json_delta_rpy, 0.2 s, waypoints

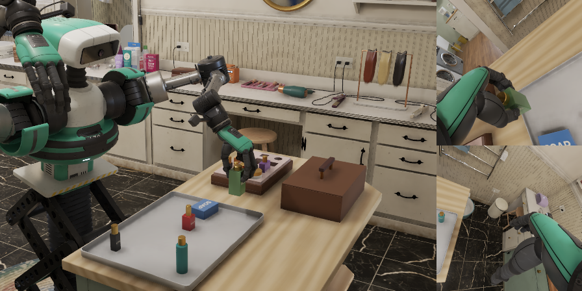R 464 -355 429, 0 0 -100, 98 -21 0, 96, tips 15 -12 123, 21 106 124, 4 106 125, -13 107 122, -28 104 102. L 567 146 138, 1 0 -100, -98 -19 -1, 31, tips 15 -24 124, 23 -69 125, 6 -70 125, -10 -41 57, -22 -41 52. Base. Camera 1370 -953 691, -59 74 -32, 78 63 1

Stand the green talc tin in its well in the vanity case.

{"right": {"position": {"x": 0.1, "y": 0.3, "z": 0.5}}, "left": {"position": {"x": -15.1, "y": 52.0, "z": 17.7}, "rotation": {"roll": 0.1, "pitch": 0.4, "yaw": 0.0}, "grip": 0.16, "thumb": {"thumb_x": 1.0, "thumb_y": -17.2, "thumb_z": -4.1}, "index": {"index_x": -1.0, "index_y": 8.8, "index_z": -1.9}, "middle": {"middle_x": -0.2, "middle_y": 9.1, "middle_z": -3.0}, "ring": {"ring_x": -0.8, "ring_y": -0.6, "ring_z": -0.5}, "little": {"little_x": 0.4, "little_y": 0.1, "little_z": 0.0}}, "base": {"forward": 0.0, "left": -0.1, "turn_left": 0.0}}
